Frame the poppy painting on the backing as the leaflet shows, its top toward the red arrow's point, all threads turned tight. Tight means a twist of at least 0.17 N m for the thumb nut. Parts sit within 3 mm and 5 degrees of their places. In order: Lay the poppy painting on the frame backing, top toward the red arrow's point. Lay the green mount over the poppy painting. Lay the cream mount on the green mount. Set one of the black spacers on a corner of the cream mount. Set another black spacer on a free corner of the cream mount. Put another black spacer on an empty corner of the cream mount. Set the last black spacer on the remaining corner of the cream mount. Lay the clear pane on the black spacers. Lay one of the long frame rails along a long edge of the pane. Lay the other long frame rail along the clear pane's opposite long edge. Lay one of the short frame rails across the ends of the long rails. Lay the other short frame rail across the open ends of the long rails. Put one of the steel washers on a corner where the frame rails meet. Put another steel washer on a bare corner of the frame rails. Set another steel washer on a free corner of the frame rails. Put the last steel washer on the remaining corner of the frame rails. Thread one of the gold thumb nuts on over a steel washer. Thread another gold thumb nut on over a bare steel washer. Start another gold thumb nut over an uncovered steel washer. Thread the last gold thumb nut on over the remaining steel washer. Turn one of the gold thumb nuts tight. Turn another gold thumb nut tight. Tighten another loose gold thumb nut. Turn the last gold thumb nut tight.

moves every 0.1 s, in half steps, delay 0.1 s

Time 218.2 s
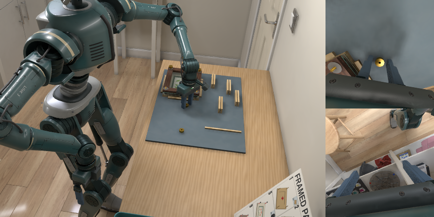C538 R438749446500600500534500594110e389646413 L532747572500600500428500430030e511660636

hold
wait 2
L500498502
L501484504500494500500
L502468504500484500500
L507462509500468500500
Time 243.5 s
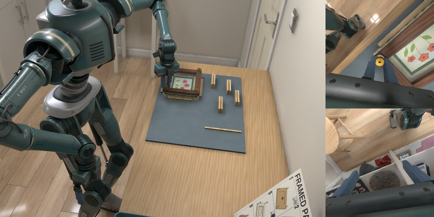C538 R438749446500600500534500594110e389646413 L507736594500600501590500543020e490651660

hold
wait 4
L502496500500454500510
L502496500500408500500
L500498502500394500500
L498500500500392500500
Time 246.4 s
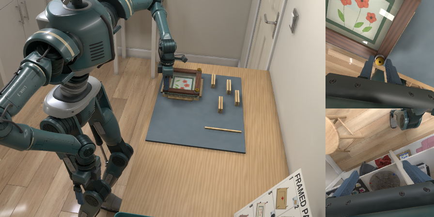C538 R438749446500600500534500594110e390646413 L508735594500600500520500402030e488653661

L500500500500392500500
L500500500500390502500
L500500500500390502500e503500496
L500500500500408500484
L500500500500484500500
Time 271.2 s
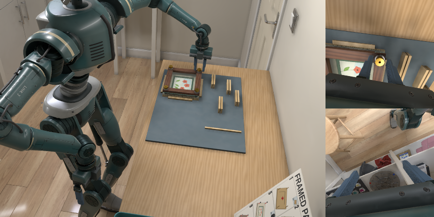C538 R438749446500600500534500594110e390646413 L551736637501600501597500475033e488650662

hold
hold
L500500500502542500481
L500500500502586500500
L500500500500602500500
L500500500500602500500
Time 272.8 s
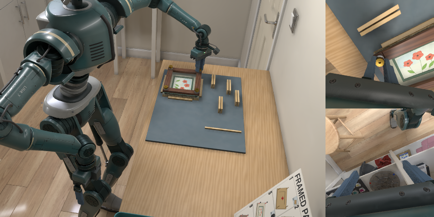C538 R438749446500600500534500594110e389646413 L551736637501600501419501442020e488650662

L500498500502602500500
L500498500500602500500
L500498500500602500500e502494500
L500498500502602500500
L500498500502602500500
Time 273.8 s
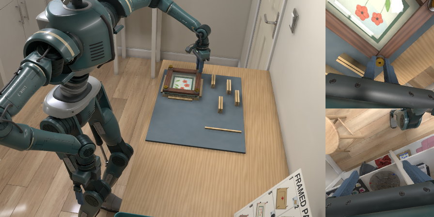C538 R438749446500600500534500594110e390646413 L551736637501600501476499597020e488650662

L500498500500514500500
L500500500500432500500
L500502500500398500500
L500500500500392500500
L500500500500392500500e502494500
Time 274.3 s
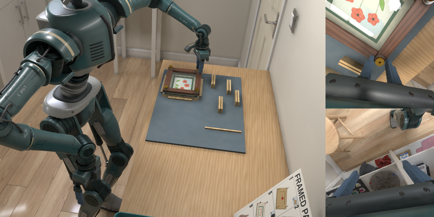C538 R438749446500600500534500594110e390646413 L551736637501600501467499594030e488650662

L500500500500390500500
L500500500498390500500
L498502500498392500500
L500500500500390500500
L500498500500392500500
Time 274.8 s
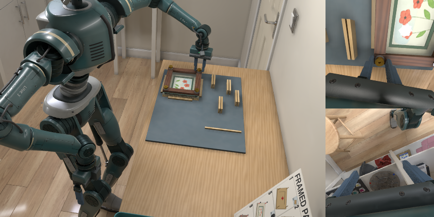C538 R438749446500600500534500594110e390646413 L551736637500600501402500520030e488650662

L500500500500392500500
L500500500500392500500
L500500500500392500500
L500500500500392498500
L500500500500392498500
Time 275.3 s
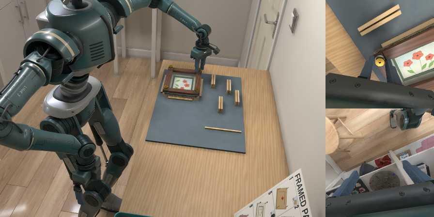C538 R438749446500600500534500594110e390646413 L551736637500600501433501426030e488650662

L500500500498392500500
L500500500498392500500e502496500
L500500500500392500500
L502500500500392500500
L500502500500390500500
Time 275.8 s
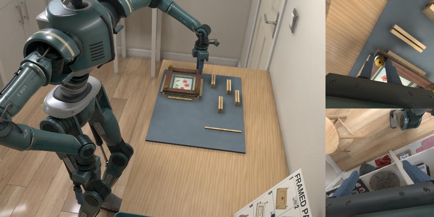C538 R438749446500600500534500594110e389646413 L551736637501600501529501404030e488650662

L500500500500392500500
L500498500498392500500
L500500500498390500500
L500500500500392500500
L500500500500392500500
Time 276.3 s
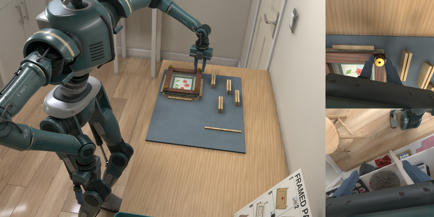C538 R438749446500600500534500594110e389646413 L551736637501600501597500476030e488650662

L500500500500392500500
L500500500500392500500e502494500
L500500500500406500484
L500500500500482500500
L498500500500564500500
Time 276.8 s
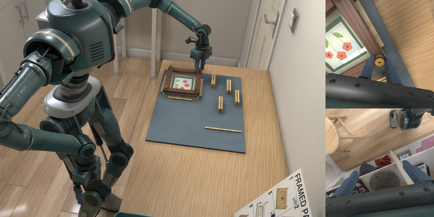C538 R438749446500600500534500594110e389646413 L552736637501600502573498568024e488650662

L500500502500602500500
L500500502500610500500
L500500502500608500500
L500500502502608500490
L500500502502608500500
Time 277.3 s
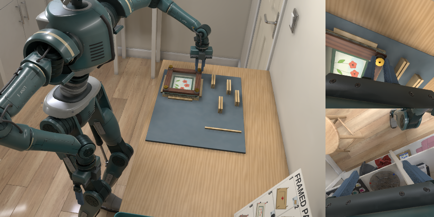C538 R438749446500600500534500594110e389646414 L551736637501600501600499491020e488650662

L500500502502610500500
L500500502502610500500
L502500502502608500500
L502500502502608500500
L502500502502608500500e502492500
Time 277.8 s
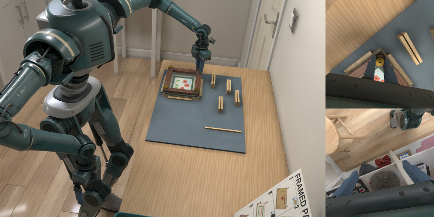C538 R438749446500600500534500594110e389646414 L551736637500600501543501410020e488650662

L502500502502608500500
L502500500500608500500
L502500500500610500500
L502500500502610500500
L502500500502608500500
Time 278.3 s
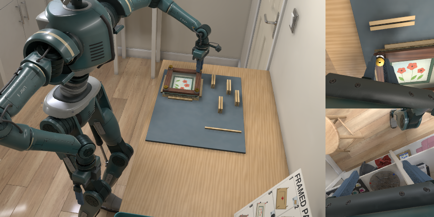C538 R438749446500600500534500594110e389646414 L551736637500600501444501417020e488649662

L502500500500608500500
L502500500500608500500
L500500500500608500500
L500500500500610500500
L500500500500610500500
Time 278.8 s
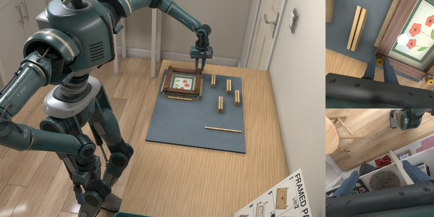C538 R438749446500600500534500594110e389646414 L551736637500600501400500505020e488650662

L500500500500608500500
L500500500500608500500
L500500500500608500500
L500500500500610500500e502492500
L500500500500608500500
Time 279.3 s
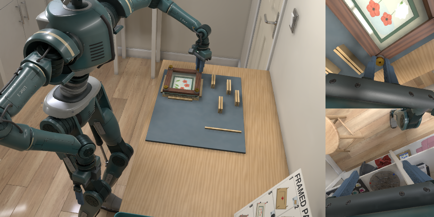C538 R438749446500600500534500594110e389646414 L551736637500600501454499589020e488650662

L500500500502600500500
L500500500500564500500
L500500500500522500500
hold
hold
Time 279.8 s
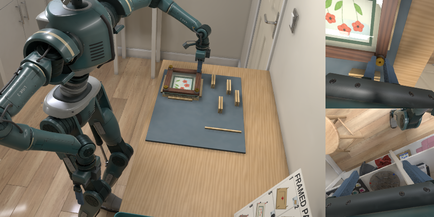C538 R438749446500600500534500594110e390646413 L551736637500600501522499598020e488649662

L500500500500454500510
L500500500500408500500
L500500500500392500500
L500500500500390500500
L500500500500392498500
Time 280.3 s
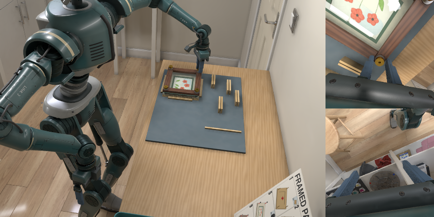C538 R438749446500600500534500594110e390646413 L551736637500600501468499595030e488650662

L500500500500390498500
L500500500500390500500
L500500500498390500500
L500500500498392500500
L500498500500392500500
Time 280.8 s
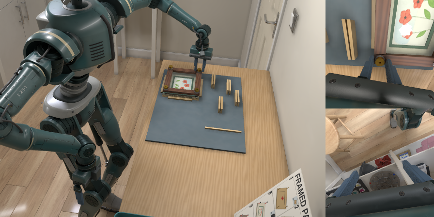C538 R438749446500600500534500594110e390646413 L551736637501600501402500521030e488650662

L500500500500392500500
L500500500500392500500e502494500
L500500500500390500500
L500498500500392498500
L500500500500390500500
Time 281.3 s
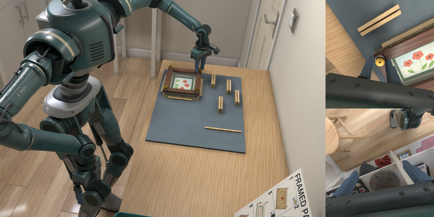C538 R438749446500600500534500594110e390646413 L551736637500600501432501426030e488649662

L500500500498390500500
L500502500498392500500
L500500500500392500500
L500500500500390500500
L500500500500390500500
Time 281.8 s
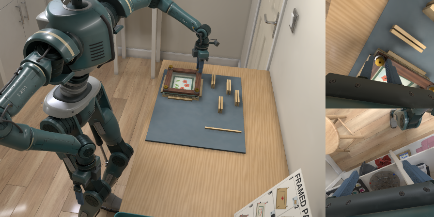C538 R438749446500600500534500594110e390646413 L551736637500600501539501408030e488650662

L500500500500394500500
L500500500500392500500
L500500500500390500500
L500500500500392500500e502494500
L500500500500392500500
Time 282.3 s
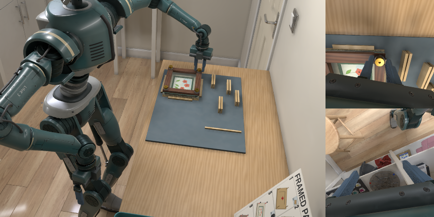C538 R438749446500600500534500594110e390646413 L551736637501600501597500477030e488650662

L500500500500392500500
L500500500498394500500
L500500500498406500484
L500500500500484500500
L500500500502566500500
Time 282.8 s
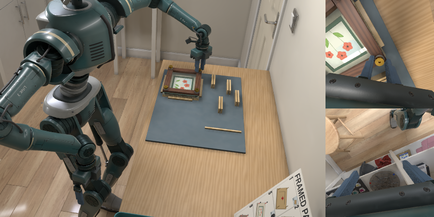C538 R438749446500600500534500594110e390646413 L551736637500600501573499568024e488650662

L500500500500602500500
L500500500500608500500
L500500500500608500500
L500500502502608500490
L500500502502608500500
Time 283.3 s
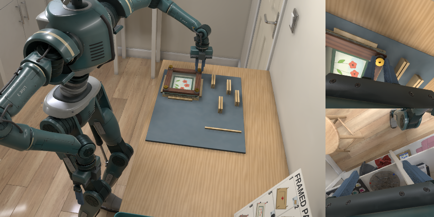C538 R438749446500600500534500594110e389646413 L551736637500600501600500490020e488650662

L500500500500610500500
L500500500500608500500e502492500
L500500500500610500500
L500500500502608500500
L500500500502608500500
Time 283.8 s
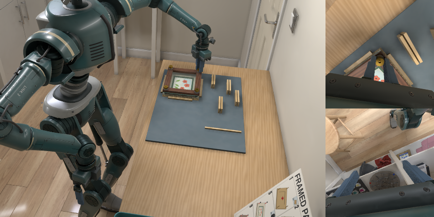C538 R438749446500600500534500594110e390646413 L551736637500600501542501409020e488649662

L500500500500610500500
L500500500500608500500
L500500500500608500500
L500500500500608500500
L500500500502610500500
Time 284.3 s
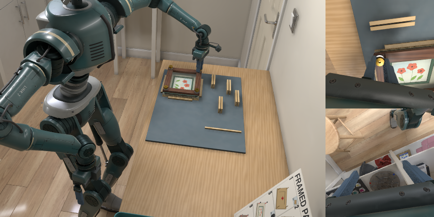C538 R438749446500600500534500594110e390646413 L551736637500600501444501417020e488650662

L500500500502608500500
L500500500500608500500
L500500500500610500500
L500498500500610500500
L500498500500608500500
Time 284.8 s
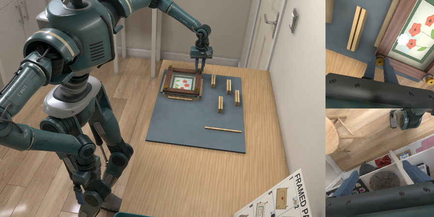C538 R438749446500600500534500594110e390646413 L551736637500600501400500506020e488650662

L500498500500608500500e502494500
L500498500502608500500
L500498500502610500500
L500498500500608500500
L500498500500608500500
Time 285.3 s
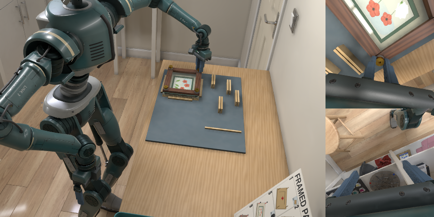C538 R438749446500600500534500594110e390646413 L551736637500600501454499589020e488649662

L500498500500600500500
L500498500500564500500
hold
hold
hold
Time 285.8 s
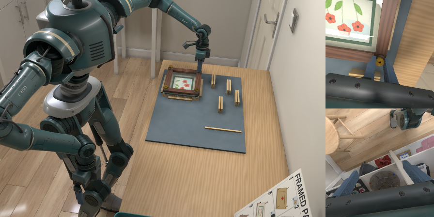C538 R438749446500600500534500594110e390646413 L551736637500600501522499598020e488650662

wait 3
L500496500
hold
hold
L500496500500454500510
L500496500500408500500
L500498500500394500500
L498502500500392500500
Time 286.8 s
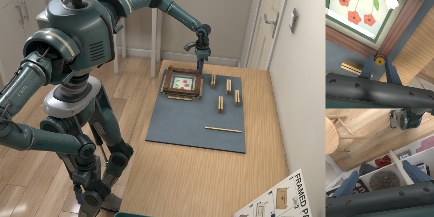C538 R438749446500600500534500594110e390646413 L551736637501600501477499597030e488650662

L500502500500392500500
L500500500498392500500e504494499
L500500500498390500500
L500498500500392500500
L498500500500390500500
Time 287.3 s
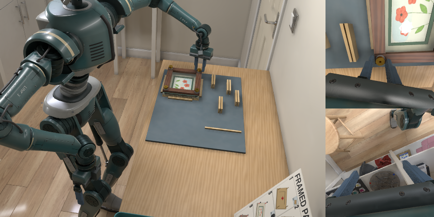C538 R438749446500600500534500594110e389646413 L552736637501600501405500530030e488649662

L500502500500392500500
L500500500500392500500
L500500500498392500500
L500500500498392500500
L500500500500390500500
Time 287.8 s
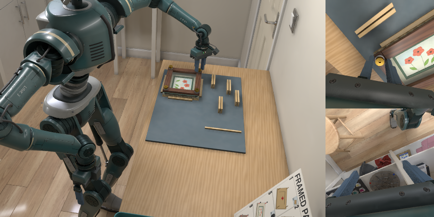C538 R438749446500600500534500594110e389646413 L551736637500600501425501434030e488650662

L500500500500390500500
L500500500500392500500
L500500500500392500500
L500500500500392500500
L500500500500390500500
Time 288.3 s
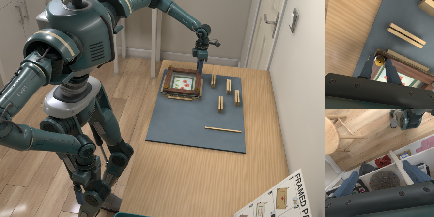C538 R438749446500600500534500594110e389646413 L551736637500600501519501402030e488650662

L500500500500390500500e502494500
L500500500500392500500
L500500500500392500500
L498500500500394500500
L500500500500392500500
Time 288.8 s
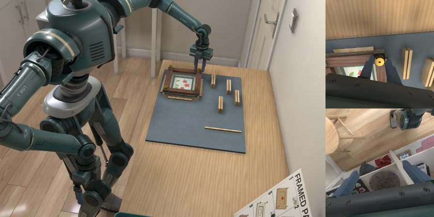C538 R438749446500600500534500594110e389646413 L551736637500600501594500466030e488650662

L500500500500392500500
L500500500500392500500
L500500500498392500500
L500500500498406500480
L500500500500484500500
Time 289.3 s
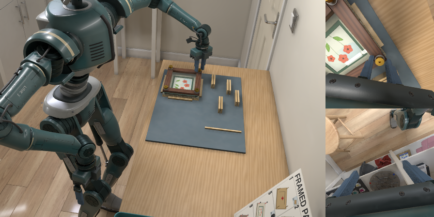C538 R438749446500600500534500594110e390646413 L551736637500600501578499562030e488650662

L500500500502564500500
L500500500502602500500
L500500500500610500500
L500500500500608500500e502492500
L500500500500608500500
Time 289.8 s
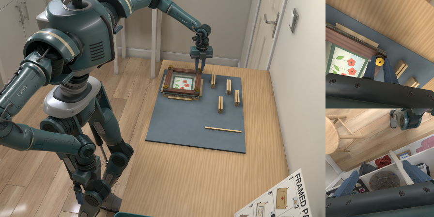C538 R438749446500600500534500594110e390646413 L551736637500600501600500501020e488650662

L500500500500608500500
L500500500500608500500
L500500500500610500500
L500500500502610500500
L500500500502608500500
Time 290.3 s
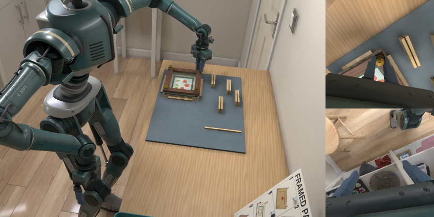C538 R438749446500600500534500594110e390646413 L551736637500600501542501409020e488650662

L500500500500608500500
L500500500500610500500
L500500500500610500500
L500500500500608500500
L500500500500608500500
